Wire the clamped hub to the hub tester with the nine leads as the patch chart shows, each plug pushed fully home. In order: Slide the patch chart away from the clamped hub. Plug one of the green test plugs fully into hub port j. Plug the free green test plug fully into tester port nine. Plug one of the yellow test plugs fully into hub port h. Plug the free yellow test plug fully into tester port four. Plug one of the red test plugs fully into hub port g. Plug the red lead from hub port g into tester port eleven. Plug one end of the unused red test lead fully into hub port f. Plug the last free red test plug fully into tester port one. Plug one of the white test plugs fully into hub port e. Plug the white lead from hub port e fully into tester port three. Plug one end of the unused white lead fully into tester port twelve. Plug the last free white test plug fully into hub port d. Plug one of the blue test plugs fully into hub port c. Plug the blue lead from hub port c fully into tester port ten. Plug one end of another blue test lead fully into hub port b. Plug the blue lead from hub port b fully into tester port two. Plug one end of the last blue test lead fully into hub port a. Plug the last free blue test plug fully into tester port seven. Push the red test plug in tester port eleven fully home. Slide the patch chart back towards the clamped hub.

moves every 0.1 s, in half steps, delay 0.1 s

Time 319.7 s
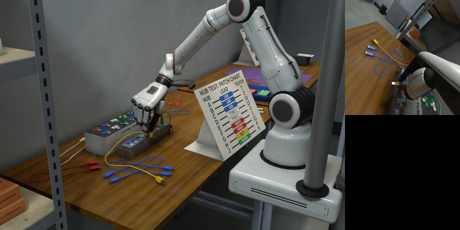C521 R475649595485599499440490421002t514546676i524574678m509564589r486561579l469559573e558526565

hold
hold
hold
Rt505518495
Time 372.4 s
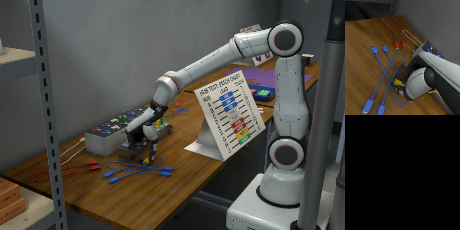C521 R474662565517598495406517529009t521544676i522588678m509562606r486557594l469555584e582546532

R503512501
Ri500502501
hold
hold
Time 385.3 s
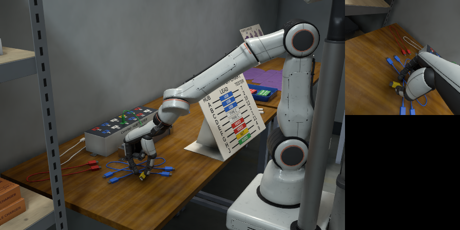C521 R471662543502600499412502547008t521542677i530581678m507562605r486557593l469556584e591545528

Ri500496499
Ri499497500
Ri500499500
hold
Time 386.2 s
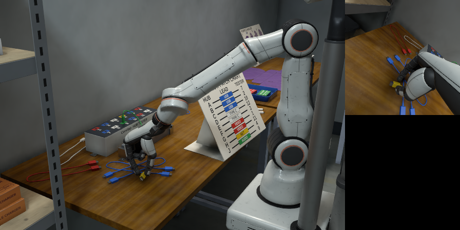C521 R472663542506600497412506547006t521542677i530577678m508562605r486557593l469556584e589545528

R506506501497500495500
R506504501498500497500
R507506500
R506508498
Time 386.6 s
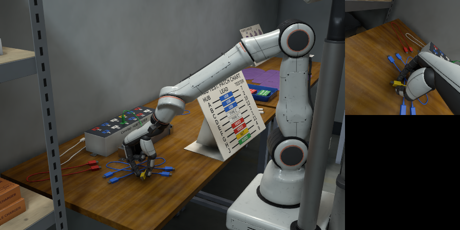C521 R472663543508600495412510546006t521542677i530577678m508562605r486557593l469556584e588545528

hold
hold
R507506500t500507500i494498500m501500500
hold
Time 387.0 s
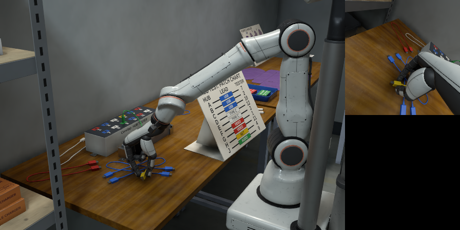C521 R472664542508600495412509547005t521543677i530577678m508562605r486557593l469556584e588545528

R506504501t500502499i495502500
R503500501t501508497i499498498m500500498r500500499l501500499
R503490501t502513496i501492496m500499495r500500496l501501496
R503480501t501515496i502487495
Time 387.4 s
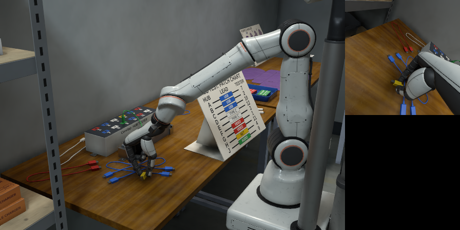C521 R473663542509599495412510546003t521545676i524577677m509562604r486557593l470556584e589545528

R503482501m500500495r500500496l501501496
Rm500500495r500500496l501501497
Rt500513496r500500496l501501497
Rm500500496r500501496l500501497
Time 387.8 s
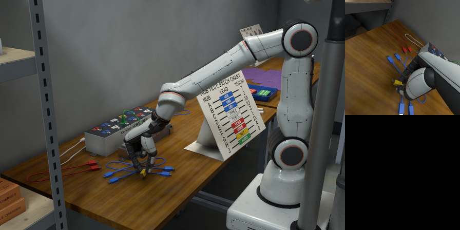C521 R473661542509599495412510547001t520546676i524576677m509562598r486557587l470557578e590545528

Rm500500496r499501496l500500497
Ri502487495m500500496r499501496l500501497
Rm500500496r499501496l500501497
R498500501
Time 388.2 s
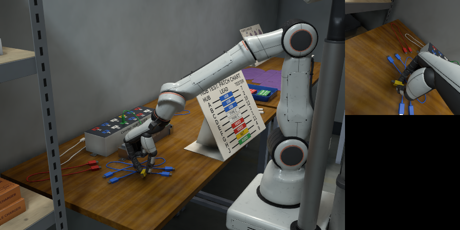C521 R473661542509599495412510546001t519546676i524576677m509562593r486558582l469558575e590545528

Rt500513496m500501497r500502498l500501498
R501498502
Rm500502498r500502499
hold
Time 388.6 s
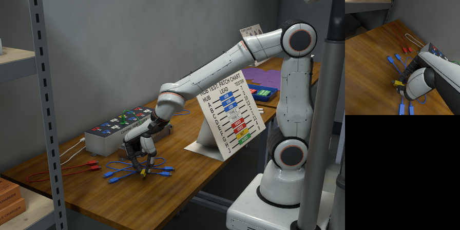C521 R473661542509599495412510546002t518546676i524576677m509563590r486560580l469560572e590545528

hold
R496482505t501515496i503485494r499501499
R486462514503502501500
R457452536507506503500t500516496
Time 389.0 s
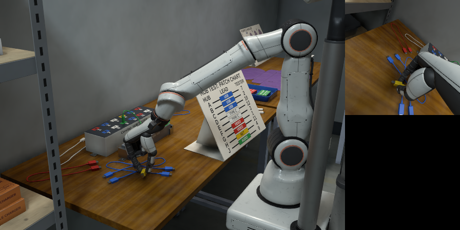C521 R472658543509600496412510547003t518546676i524575677m509564589r486561579l469560572e590545528

R429454560509510503500
R412456574511514505500
R406458578512514504500
R404458579513514505500
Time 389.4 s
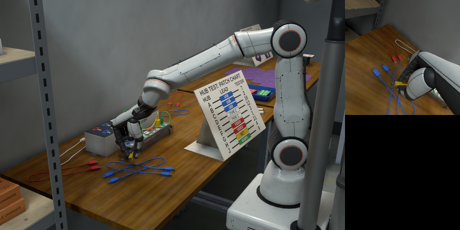C521 R456649556506600501416505554002t516546676i525575677m509564589r485561579l469560572e576547530

R402458580514514507500
R406460578516514506500
R415466571515514504500
R438486551511510505500
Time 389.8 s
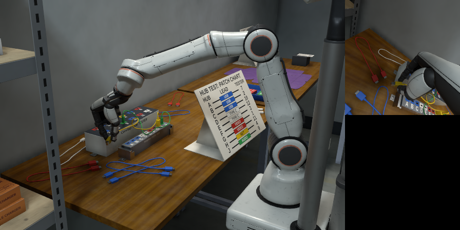C521 R435640574505599510422497563002t516546676i525575677m509564589r485561579l469560572e558553534

R467506530508504504500
R487510513
hold
hold
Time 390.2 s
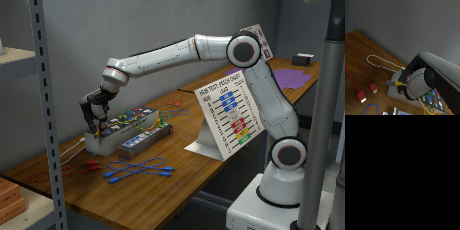C521 R428641580504599514424494565002t516546676i525575677m509564589r485561579l469560572e553555535

hold
R503498501501500502500
hold
R503504501499504498500
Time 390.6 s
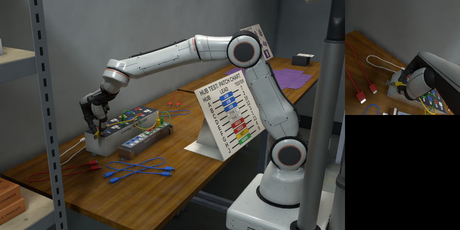C521 R428641580503599515424493565002t516546676i525575677m509564589r485561579l469560572e554555535

R501512502498510497500
R501518502498514497500
R501520502496512498500
R504520502494506499500
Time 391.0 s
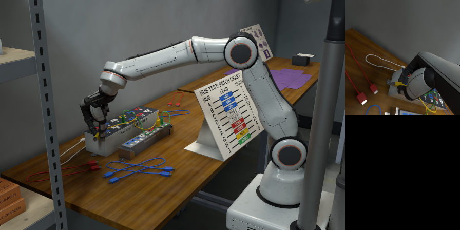C521 R428643580506599513429495571002t515547676i525575677m509564589r485561579l469560572e550557535

R505526504496504501500t505515496
R506532506495502503500
R506538506493500504500t509516496i501487495
R508544509491500504500
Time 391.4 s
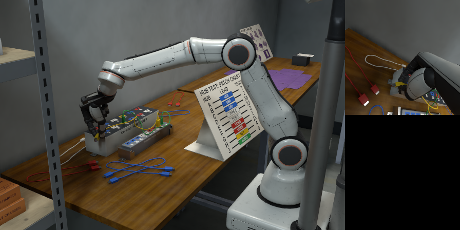C521 R427644580505599509431497572001t513547675i525575677m509564589r485561579l469560572e550557536

R508552509490500507500
R508558509490500507500
R508564509492500506500
R504566507494500506500
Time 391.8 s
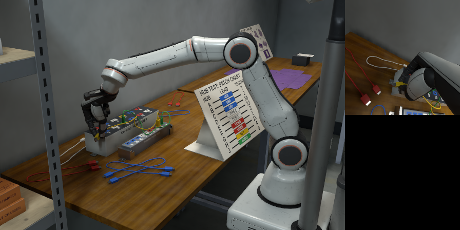C521 R428644579502600502431500572000t512549674i523577677m509564589r485561579l469560572e551556537

R503564501496500505500
R499564496
R494560492
R496546493
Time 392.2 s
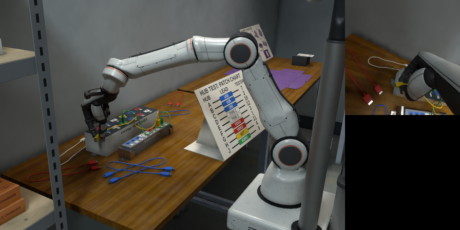C521 R427644578502600501431501572000t507551673i523575677m509564589r485561579l469560572e550557537

R496522498
R497444499t507516496
R504406502
R506390508t503517495
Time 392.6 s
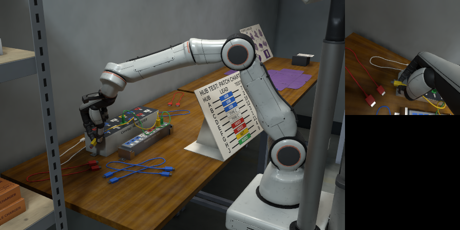C521 R426642577501600500431500573002t516547676i523575677m509564589r485561579l469560572e552556537

R508382519502500499500
R511386534505500497500
R516402549507500496500t503517495
R524436571508500494500
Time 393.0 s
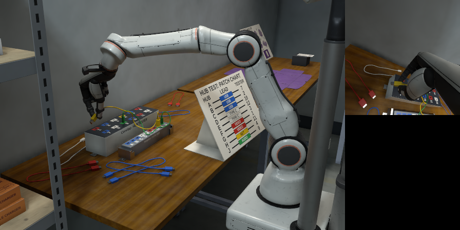C521 R427618583501600503431498573001t514547675i523575677m509564589r485561579l469560572e554555537

R529472596512500492500
R535494616515500490500
R536500621515500490500
R537500620516500492500t504516496
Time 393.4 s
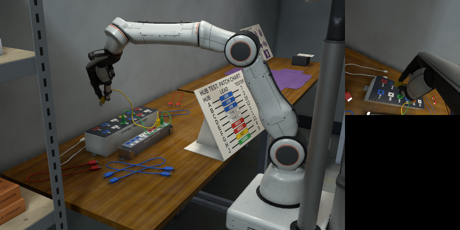C521 R434612605508599512431497572001t512548675i523575677m509564589r485561579l469560572e553556543

R537502620518500490500
R533520606526500485500
R523550581538500477500
R513578552543500474500t504515496
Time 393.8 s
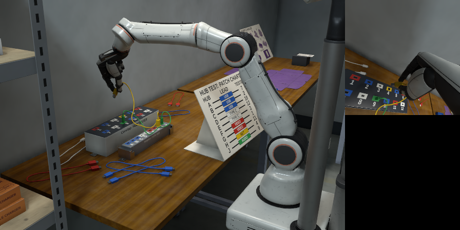C521 R441615630517595527431493572000t512548675i523575677m509564589r485561579l469560572e550559548

R506588530542500477500
R503578512532500483500
R501562502
R502534499
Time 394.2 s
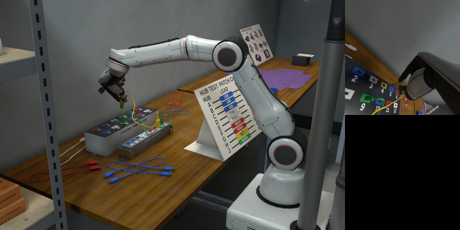C521 R443632637531582549429486569000t511548675i523575677m509564589r485561579l469560572e544562548

R502516499502498499500
R502502499
R502498499500500500500
hold
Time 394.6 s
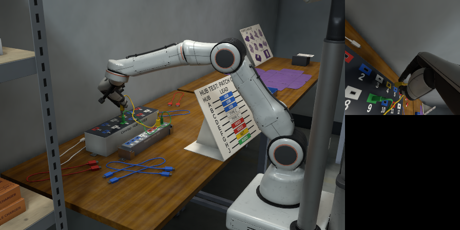C521 R443635637531581550428486568000t511548675i523575677m509564589r485561579l469560572e544563548

R503498498504502502500
R504500495511508505500
R503502493516512506500
R503506493524516508500
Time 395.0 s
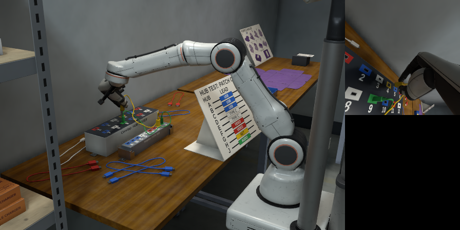C521 R443635637531579552432480570000t511548675i523575677m509564589r485561579l469560572e543563547

R503508493524516508500
R501508494517510503500
R502508499508504502500
R503510501504502499500
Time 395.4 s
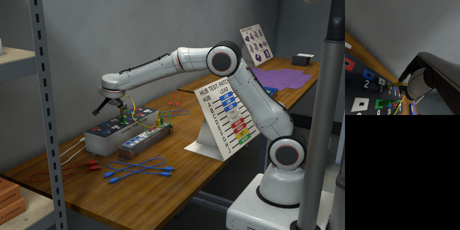C521 R443636636533573560439467572000t511548675i523575677m509564589r485561579l469560572e540565545

R504508502
R504506502
R508504504
R506504506
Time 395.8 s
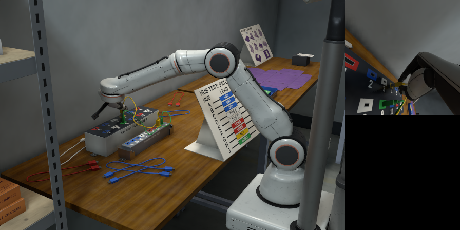C521 R444638636534572561439467572000t510549675i523575677m509564589r485561579l469560572e539565545

R505504504
hold
hold
hold
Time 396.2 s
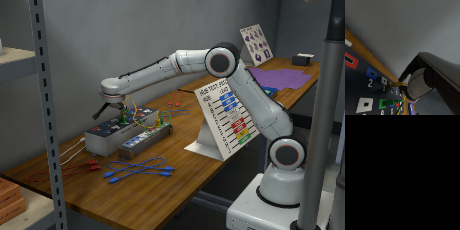C521 R444638637534572561440467572000t510549675i523575677m509564589r485561579l469560572e539565545

R501502497
R499502496
R500502493
R499504491
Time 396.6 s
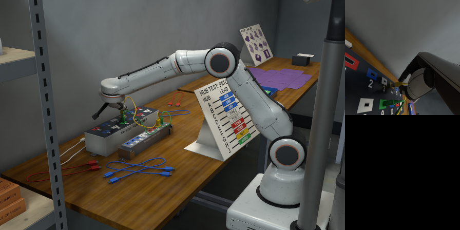C521 R443638636533572561440467572000t510549675i523576677m509564589r485561579l469560572e539566545

R499504491
R497504492
hold
hold
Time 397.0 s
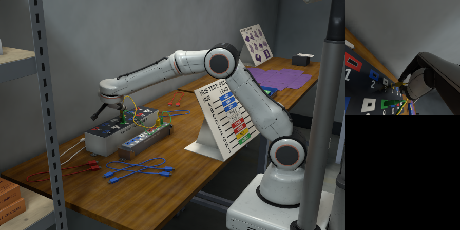C521 R443638635534572561440467572000t508550674i523576677m509564589r485561579l469560572e538566545

R503502498
hold
hold
hold
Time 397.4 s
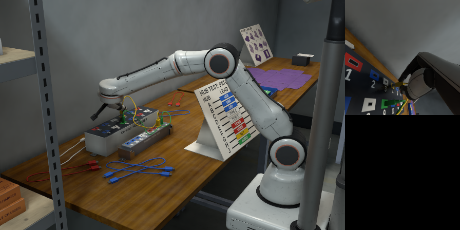C521 R443638635534572561440467572000t508550674i523576677m509564589r485561579l469560572e538566545

hold
hold
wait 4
R502502499
hold
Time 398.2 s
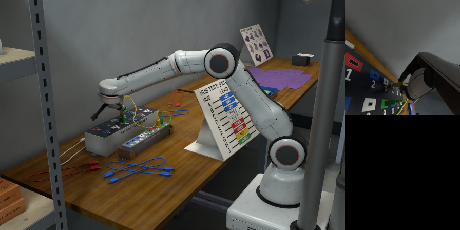C521 R443638635534572561440467572000t508551674i523575677m509564589r485561579l469560572e538566545

hold
hold
hold
hold
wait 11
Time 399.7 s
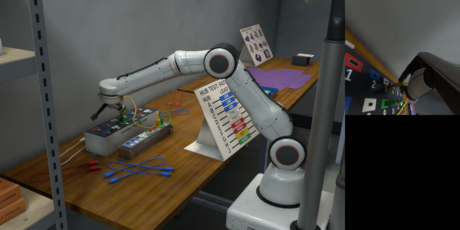C521 R443638635534572561440467572000t507551674i523575677m509564589r485561579l469560572e538566545

hold
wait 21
Rt509513497i502488496
hold
hold
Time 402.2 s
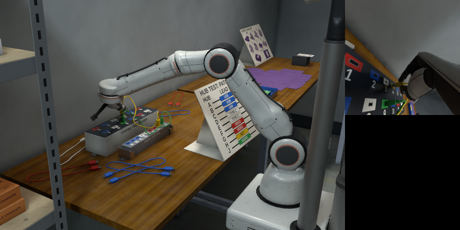C521 R443638635534572561440467572000t507551674i524576677m509564589r485561579l469560572e538566545

hold
hold
hold
hold
hold
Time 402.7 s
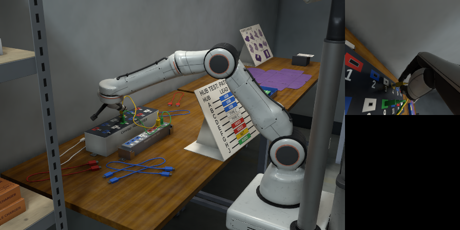C521 R443639635534572561440467572000t507551674i524576678m509564589r485561579l469560572e538566545

hold
hold
hold
hold
hold
hold
hold
hold
Rt510512497i502487495
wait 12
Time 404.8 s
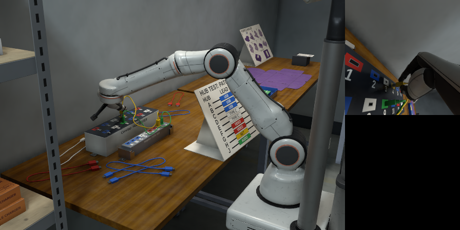C521 R443639635534572561440467572000t507552673i524576678m509564589r485561579l469560572e538566545

hold
hold
hold
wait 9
Rt511512498
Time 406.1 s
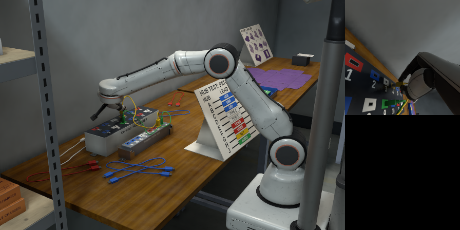C521 R443639635534572561440467572000t507552673i524576678m509564589r485561579l469560572e538566545

hold
hold
hold
hold
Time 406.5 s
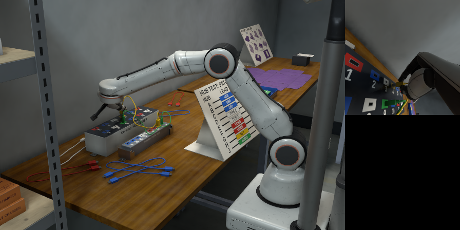C521 R443639635534572561440467572000t507551674i524576678m509564589r485561579l469560572e538566545

hold
hold
hold
hold
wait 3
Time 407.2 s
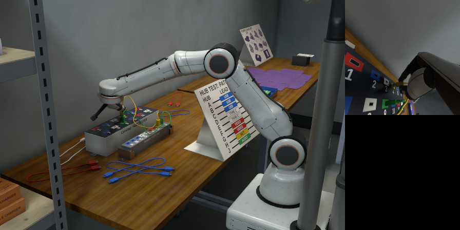C521 R443639635534572561439467572000t510550675i524576678m509564589r485561579l469560572e538566545

hold
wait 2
Rt507514496
hold
hold
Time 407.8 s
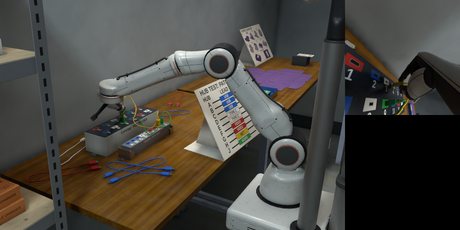C521 R443639635534572561439467572000t510550675i524576678m509564589r485561579l469560572e538566545

hold
hold
hold
hold
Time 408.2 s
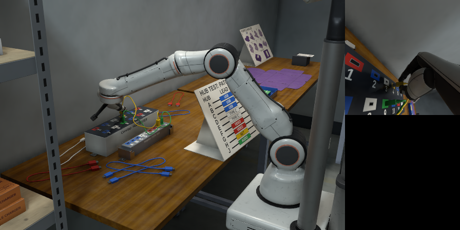C521 R443639635534572561439467572000t510550674i524576678m509564589r485561579l469560572e538566545

hold
hold
hold
hold
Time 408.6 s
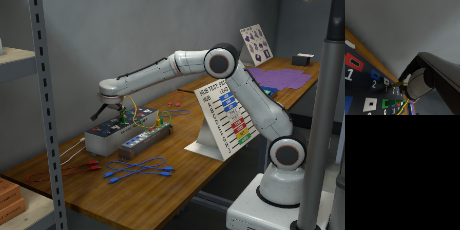C521 R443639635534572561439467572000t510550674i524576678m509564589r485561579l469560572e538566545

hold
hold
hold
hold
